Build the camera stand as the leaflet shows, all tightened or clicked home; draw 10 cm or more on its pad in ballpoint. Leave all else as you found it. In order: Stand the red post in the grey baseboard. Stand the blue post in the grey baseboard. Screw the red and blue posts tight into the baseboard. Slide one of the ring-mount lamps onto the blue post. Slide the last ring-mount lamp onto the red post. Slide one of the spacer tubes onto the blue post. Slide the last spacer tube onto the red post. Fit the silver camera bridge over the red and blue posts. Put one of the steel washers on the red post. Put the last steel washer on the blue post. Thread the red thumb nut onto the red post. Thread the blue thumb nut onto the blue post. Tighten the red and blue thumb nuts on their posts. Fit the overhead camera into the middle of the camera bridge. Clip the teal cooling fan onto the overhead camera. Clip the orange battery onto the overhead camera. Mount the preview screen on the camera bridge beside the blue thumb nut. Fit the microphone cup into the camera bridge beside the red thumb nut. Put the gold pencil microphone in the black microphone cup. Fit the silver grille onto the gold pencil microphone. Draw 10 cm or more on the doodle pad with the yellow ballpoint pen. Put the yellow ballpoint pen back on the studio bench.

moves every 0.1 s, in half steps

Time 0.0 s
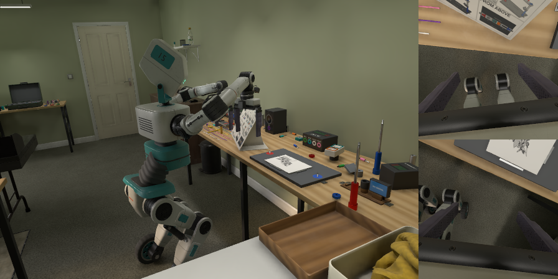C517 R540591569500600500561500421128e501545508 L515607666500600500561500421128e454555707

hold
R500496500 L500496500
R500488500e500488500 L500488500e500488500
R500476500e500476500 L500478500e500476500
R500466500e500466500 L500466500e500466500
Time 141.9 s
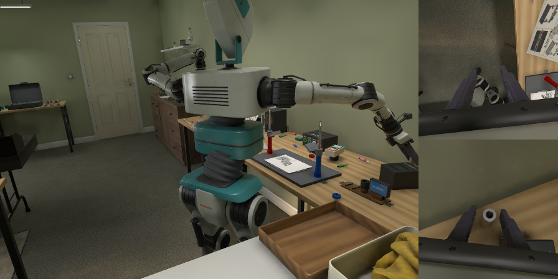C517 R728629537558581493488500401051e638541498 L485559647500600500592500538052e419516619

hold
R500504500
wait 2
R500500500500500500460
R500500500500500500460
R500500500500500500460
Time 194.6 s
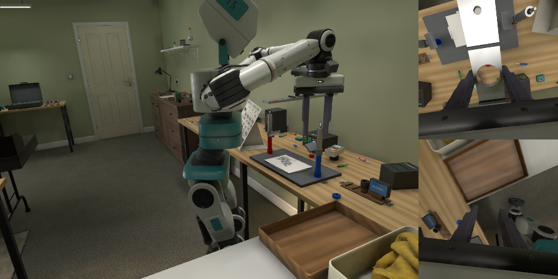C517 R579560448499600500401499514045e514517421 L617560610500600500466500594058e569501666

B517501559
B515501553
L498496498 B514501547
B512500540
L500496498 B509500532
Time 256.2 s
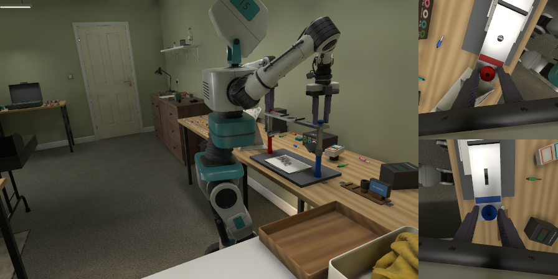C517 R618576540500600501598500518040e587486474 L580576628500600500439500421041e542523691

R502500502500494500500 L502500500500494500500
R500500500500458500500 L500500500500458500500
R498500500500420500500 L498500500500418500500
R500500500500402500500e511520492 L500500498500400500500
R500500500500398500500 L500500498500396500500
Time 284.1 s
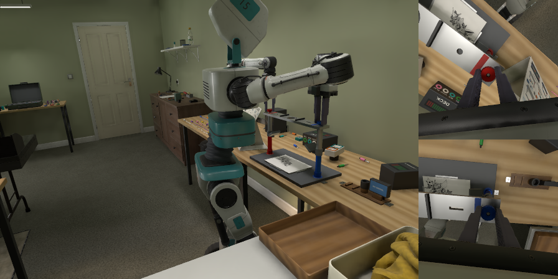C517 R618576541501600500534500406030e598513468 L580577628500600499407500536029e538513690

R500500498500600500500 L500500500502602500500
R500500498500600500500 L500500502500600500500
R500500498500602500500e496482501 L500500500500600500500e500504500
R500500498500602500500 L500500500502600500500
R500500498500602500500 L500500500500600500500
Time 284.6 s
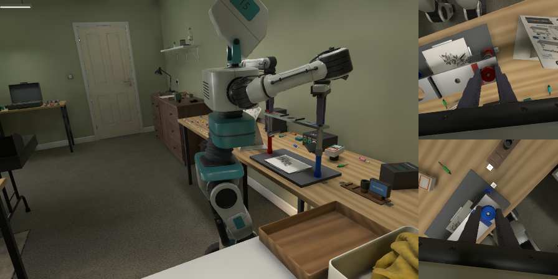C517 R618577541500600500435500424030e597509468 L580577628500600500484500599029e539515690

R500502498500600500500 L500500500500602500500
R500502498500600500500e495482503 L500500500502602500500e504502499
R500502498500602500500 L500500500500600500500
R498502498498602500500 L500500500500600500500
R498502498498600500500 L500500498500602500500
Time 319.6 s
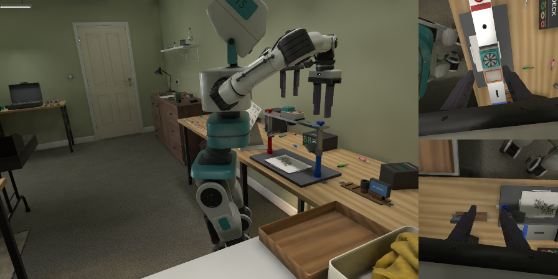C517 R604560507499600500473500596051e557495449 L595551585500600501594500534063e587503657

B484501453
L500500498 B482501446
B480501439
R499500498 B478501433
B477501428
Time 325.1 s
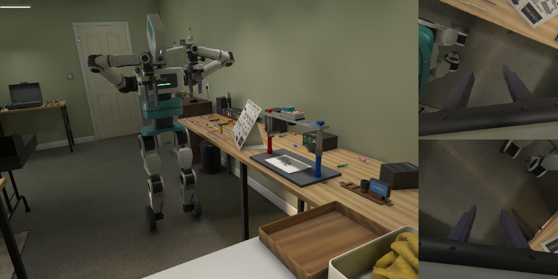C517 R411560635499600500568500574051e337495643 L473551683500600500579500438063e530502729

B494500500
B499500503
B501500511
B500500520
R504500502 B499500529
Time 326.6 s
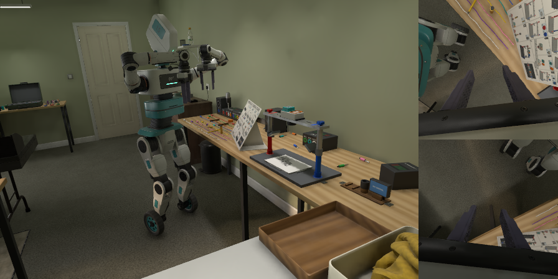C517 R463560654499600500524500597051e394495626 L494551726500600500599500485063e521502793

B500500581
B500500579
B500500577
B500500574
B500500570
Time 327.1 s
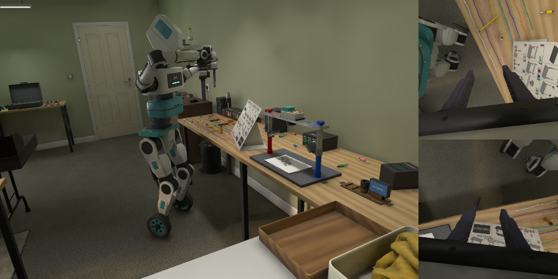C517 R488560676499600500494500600051e431495629 L496551754500600500599500515063e502502826

B500500565
B500500559
R499500498 B500500552
B500500545
B500500537
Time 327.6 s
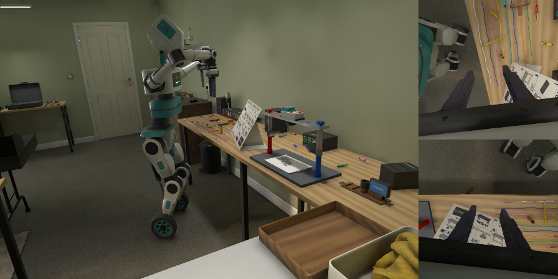C517 R501560696499600500472500596051e455495637 L492551774500600500593500536063e483502846

B500500528
L500500498 B500500520
R500500498 B500500511
L502500498
R500500498
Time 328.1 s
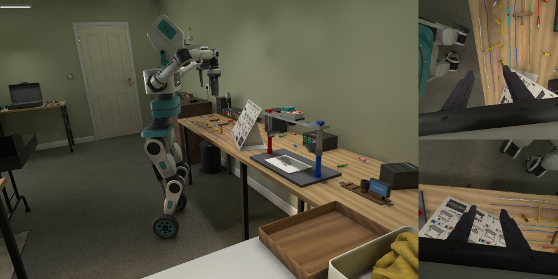C517 R504560703499600500466500594051e462495641 L490551779500600500591500542063e476502851

hold
hold
hold
L507514513500504500506
L519530530500508500500
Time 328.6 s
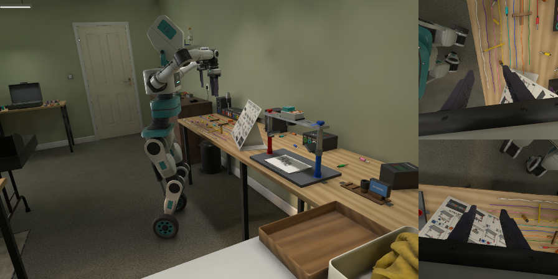C517 R504560702499600500466500594051e462495641 L491553781500600501592500540063e476503851

L530548547500512500500
L535562559500516500500
L538568567500518500500
L540568569500518500500
L542570569500518500500
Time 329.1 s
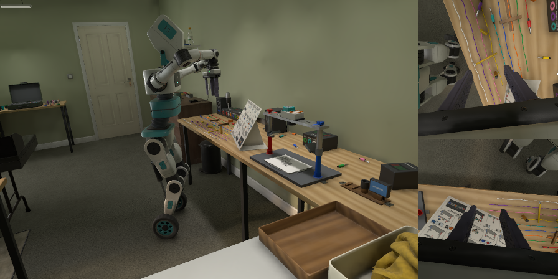C517 R504560702499600500466500594051e462495641 L501570798499600500597501525069e470516863

L542570569500518498500
L542570569500518498500
L540568569502518500500e470522525
L540570569502518500500
L542568569500520498500
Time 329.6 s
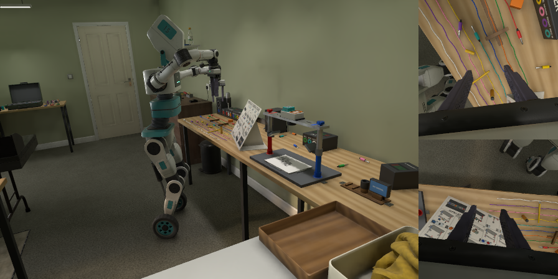C517 R504560702499600500466500594051e462495641 L512588815499600500600501510069e462525871

L542570569500520498500
L542570569500518498500
L542568569502518498500
L540568569502518500500
L540570569500518500500
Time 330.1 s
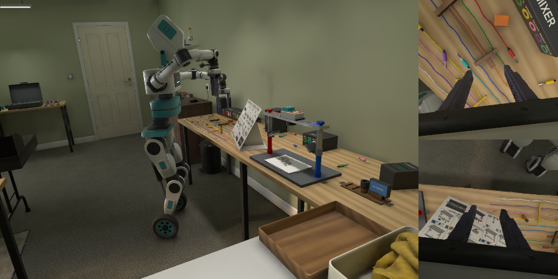C517 R504560702499600500466500594051e462495641 L524609836499600500600501490069e459531872

L542570567500520498500
L542570567500520498500
L542568567502518498500
L540566565502518498500
L538562561500516498500
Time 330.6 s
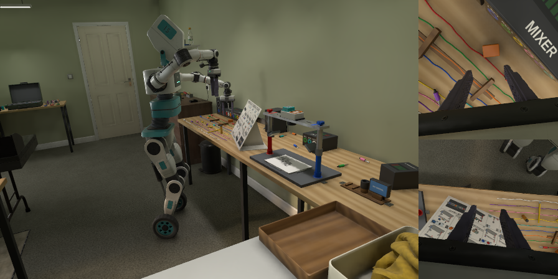C517 R504560702499600500466500594051e462495641 L535628855499600500596501473069e464538869

L530548546500512498500
L521532530500510500500
L511516515
hold
L502500498502500498500
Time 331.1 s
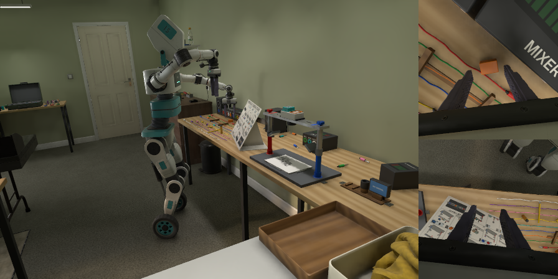C517 R504560702499600500466500594051e462495641 L539634861499600500595500467069e469542865

hold
hold
L502512502500496500500
L504524504498492500500
L504532502
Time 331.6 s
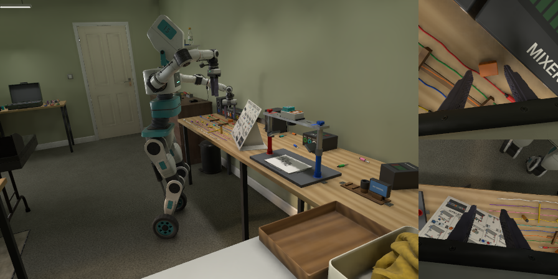C517 R504560702499600500466500594051e462495641 L539637861500600500595500470069e469543864

L502532502500498500500
L500528500
L500520500e505502493
L500512500
hold
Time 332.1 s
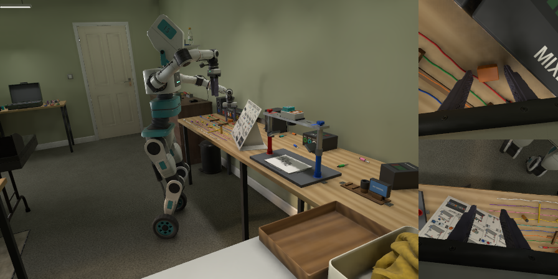C517 R504560702499600500466500594051e462495641 L540643861500600500596500471069e471545862

hold
hold
L500500500500498500460
L500500500500498500460
L500500500500500500460
hold
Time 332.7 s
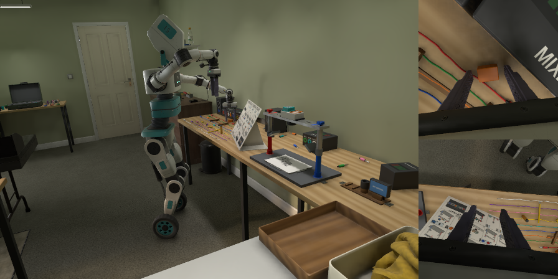C517 R504560702499600500466500594051e462495641 L540643861500600500596500472069e471545862

hold
L500500500500500500460
L500500500500500500490
L500500500500500500490
L500500500500500500490
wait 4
L500478500
L500454498
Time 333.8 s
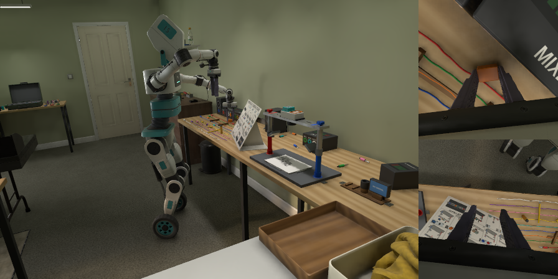C517 R504560702499600500466500594051e462495641 L540642861500600500596500471042e471544863

L495434490
L488422483
L484410475500500500500
L479404470
L477402468
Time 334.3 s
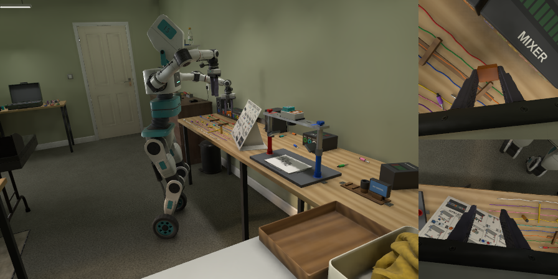C517 R504560702499600500466500594051e462495641 L536620856501600500596499471042e464535869

L477402468
L479402466
L479402466
L479400468e492468503
L479402468
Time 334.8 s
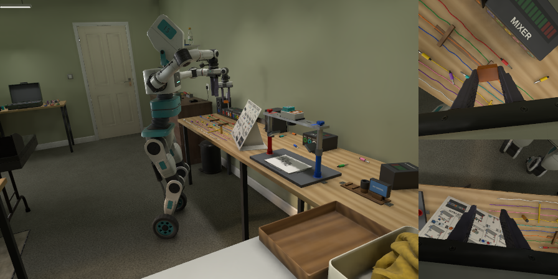C517 R504560702499600500466500594051e462495641 L531595848501600500596499471042e459527872

L479402466
L479402466
L481404468
L481412472
L486432477
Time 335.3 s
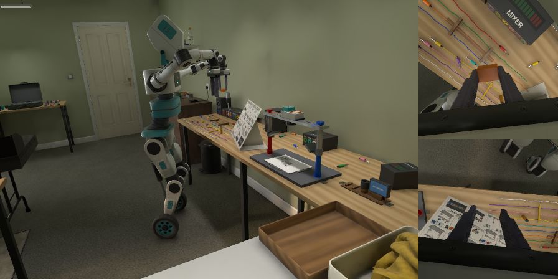C517 R504560702499600500466500594051e462495641 L525566838500600500596500471042e460520871

L491454485
L495478492
hold
L500500500
hold
hold
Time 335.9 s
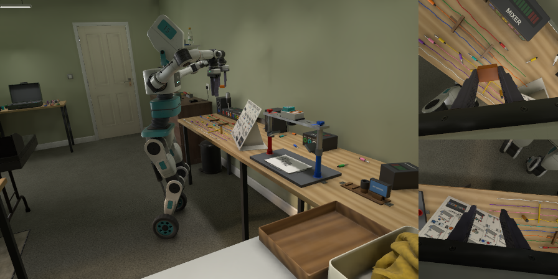C517 R504560702499600500466500594051e462495641 L523560836500600500596500471042e461518870

B500500495
B500500488
B500500479
R500500498 L500500498 B500500471
B500500463
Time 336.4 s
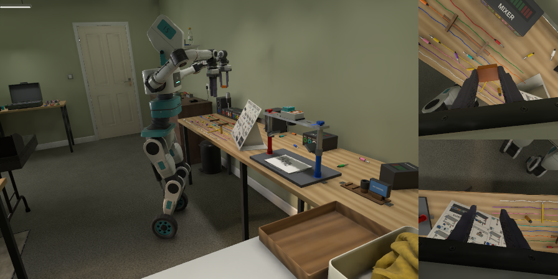C517 R502560698499600500471500596051e456495637 L527560831500600500594500467042e469518866

L500500498 B500500455
R500500498 B500500448
L502500498 B500500441
B500500436
B500500431
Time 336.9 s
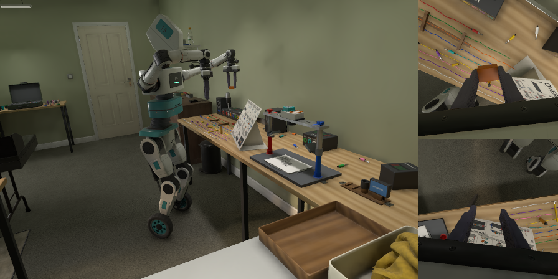C517 R489560677499600500492500600051e432495629 L543560801500600500585500447042e492518850

B500500427
B500500423
R497500499 B500500421
L499498498 B500500419
B500500419
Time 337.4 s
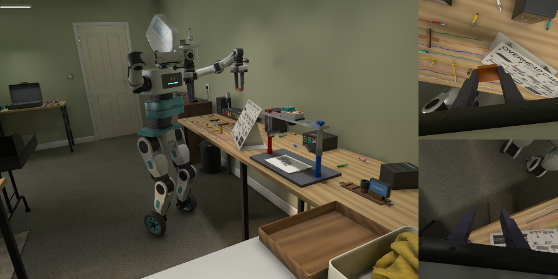C517 R465560655499600500522500598051e396495625 L553560757500600500566500425042e519518819

B500500419
L500500500499500498500 B500500421
B500500423
B500500426
B500500430
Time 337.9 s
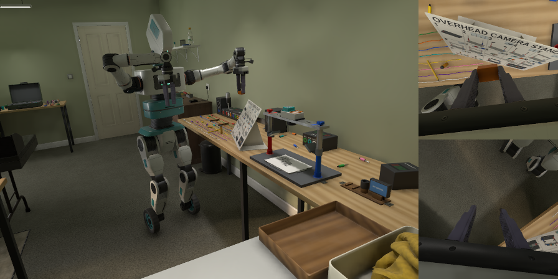C517 R435560640500600500550500587051e360495633 L549560712500600500540500408042e535518781

B500500434
R502500501 L501500503 B500500440
B500500446
B500500454
B500500461
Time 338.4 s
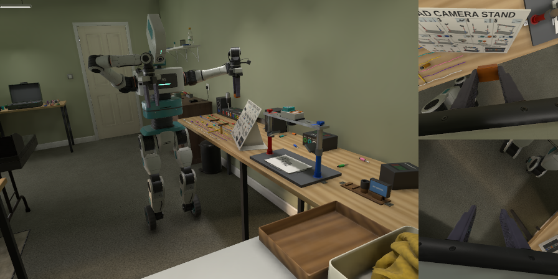C517 R411560636500600500568500574051e336495645 L538560681500600500519500402042e539518752

B500500469
L502500501 B500500477
R502500501 B500500485
L501500503
L501500503 B503500499
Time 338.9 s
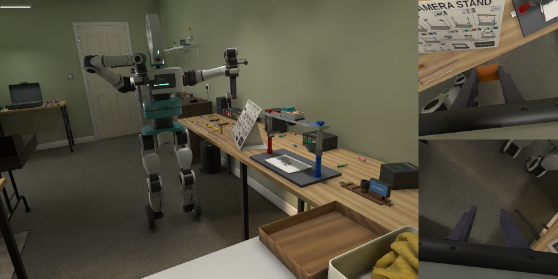C517 R402560636500600500573500568051e329495650 L533560671500600500511500401042e539519741

B508500500
B515500500
R501502496 B522500500
B529500500
B534500500
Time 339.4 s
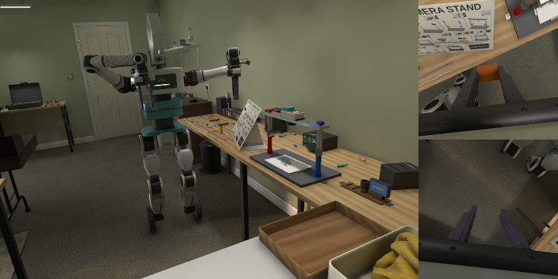C517 R405560628499600500573500568051e332495641 L535560664500600499511499401042e542519733

B539500500
B545500500
B550500499
B554500499
B558500500
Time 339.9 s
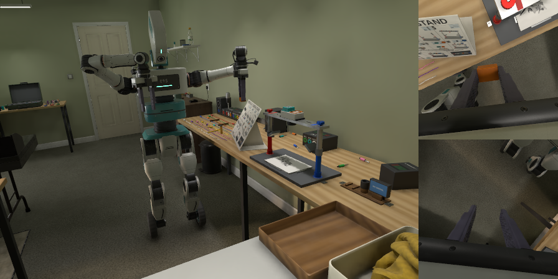C517 R413560602499600500573500568051e340495617 L544560638500600499511499401042e550519708

B562500500
B565500500
B568500500
B570500500
B571500500
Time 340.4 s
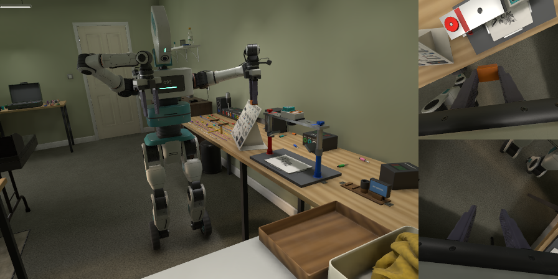C517 R423560572499600500573500568051e351495582 L554560607500600499511499401042e562519674

B572500500
B572500500
B571500499
B570500499
B569500500
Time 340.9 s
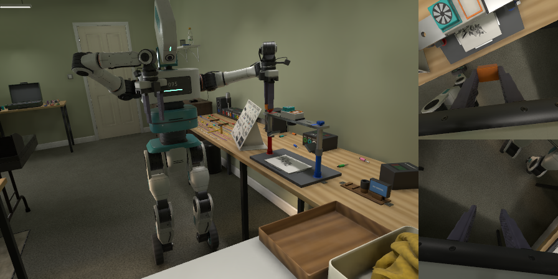C517 R437560530499600500573500568051e364495545 L567560565500600499511499401042e574519636

B567500500
B564500500
B561500500
B557500500
B553500500
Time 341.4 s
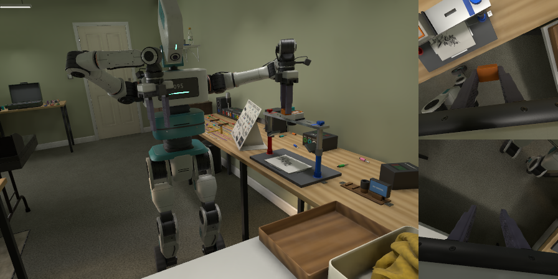C517 R448560497499600501573500568051e374495512 L578560532500600500511500401042e585519603

B548500500
B543500500
B537500500
B531500500
B526500499
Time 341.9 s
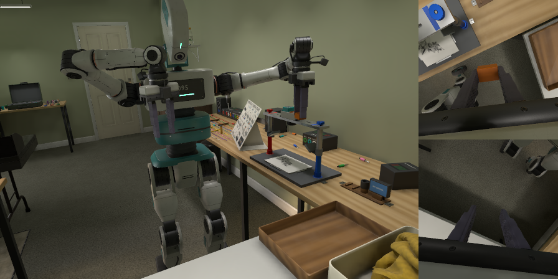C517 R455560476499600501573500568051e382495490 L585560511500600500511500401042e592519581

B520500499
B513500500
B506500501
B502500502
L499498502 B501500507
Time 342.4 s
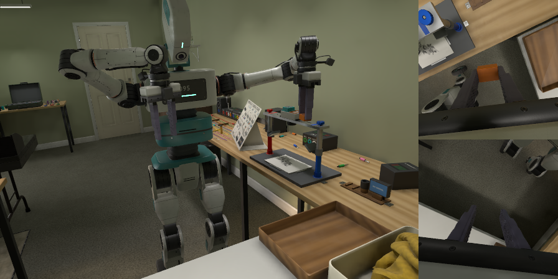C517 R457560470499600501573500568051e384495484 L587560505500600500511500401042e594519575

B503500515
B506500523
L502500501 B508500530
R502500501 B510500537
B512500544
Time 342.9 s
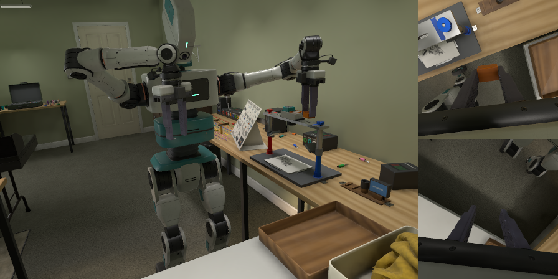C517 R468560467499600500566500575051e394495475 L595560515500600499521499402042e595519586

B513501550
R503500499 L502502501 B514501556
B515501561
L501500503 B517501566
B518501570
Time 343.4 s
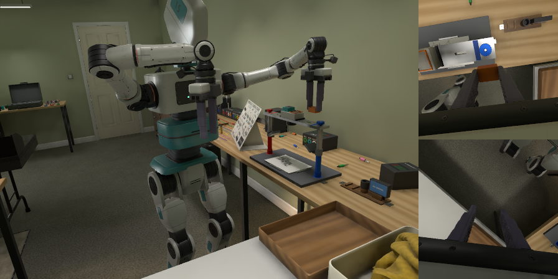C517 R493560465499600500551500586051e423495456 L608560536500600499539499408042e594519609

B519501574
B519501577
B520502579
B520502581
L500500500501498502500 B521502582
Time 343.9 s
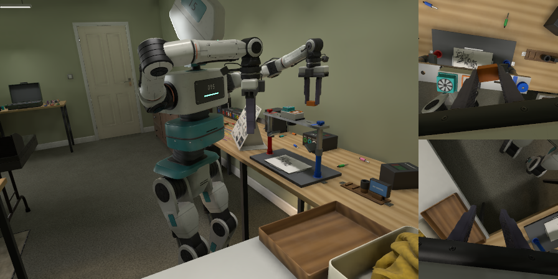C517 R534560472499600500521500598051e466495442 L620560577500600499567499425042e584519638

B521501583
L498500501502500499500 B521501582
B520501581
B520502579
B519502577
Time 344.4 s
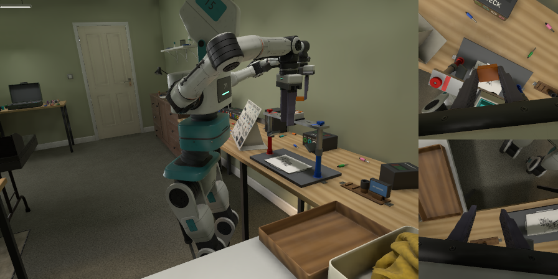C517 R566560489499600500492500600051e513495441 L619560613501600500585500448042e566519664

B518501573
B518501569
L500498498 B517501565
B515501561
B514501555
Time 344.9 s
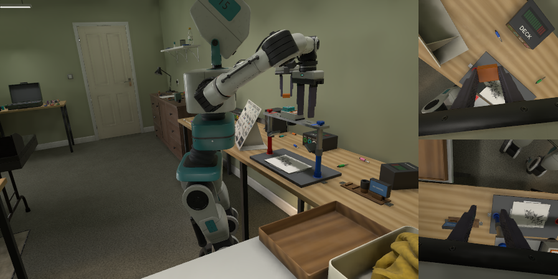C517 R592560515499600499464500593051e552495452 L608560649500600500597500474042e545519681

B512501549
B511500543
B509500536
R500500498 L502500498 B507500529
B505500522
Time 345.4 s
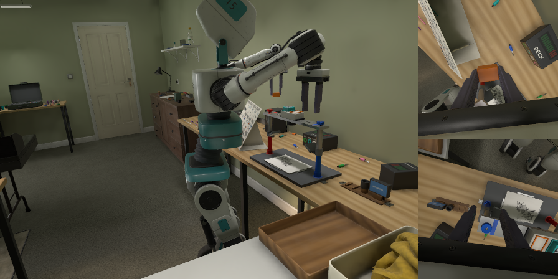C517 R603560531499600499450500587051e573495463 L597560666500600500599500490042e530519688

B504500514
R498500498 L500498498 B502500506
hold
hold
hold
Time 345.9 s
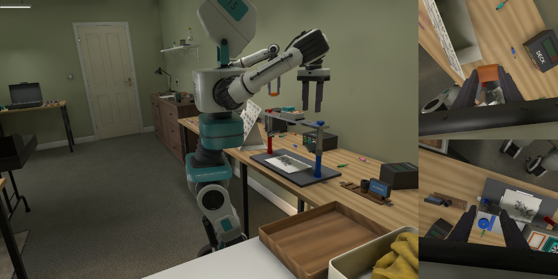C517 R604560534499600499448500585051e576495465 L596560669500600501600500492042e528518689

hold
R498500480 L502498480500498500500
R497500455 L503496456500494500500
R497500427 L505494428500490500500
R495500407 L505494410500488500500
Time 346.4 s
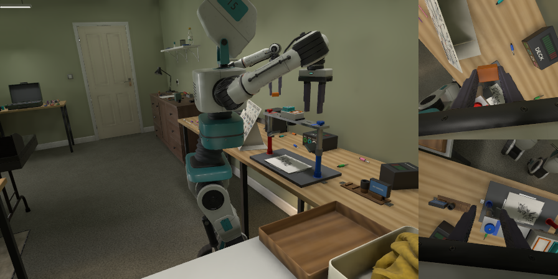C517 R604560525500600500448500585051e572497457 L596559660500600501600500496042e531517687

R492500398 L506494402500486500500
R492500396 L506494398498486500500
R492500396e444530433 L508496398498486500500e544478469
R492500396e441530439 L508498398498486500500
R492500394e442536445 L506498398498484500500
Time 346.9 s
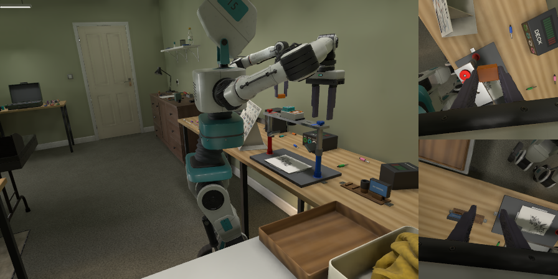C517 R602560497500600500448500585051e557506437 L598558632500600501600500510042e544512679

R494500397e443538451 L506498396498484500500
R494500401 L508498396498486500500
R493500407 L508498398498486500500
R495500427 L506500398498486500500
R498500451 L506500398498486498500
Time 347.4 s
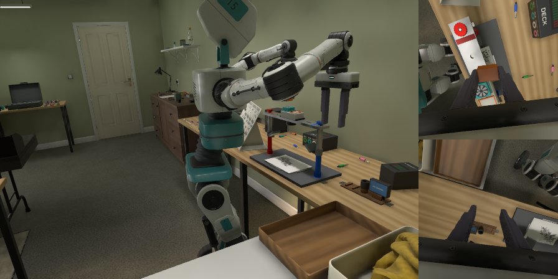C517 R600560471500600500448500585051e544516427 L600558604500600500597500524042e558507664

R501500476 L506500398498486498500
L508502400498486500500
R500500500500500500500 L506510412498486500500e530486433
L504520430498488500500
L503526458498490500500
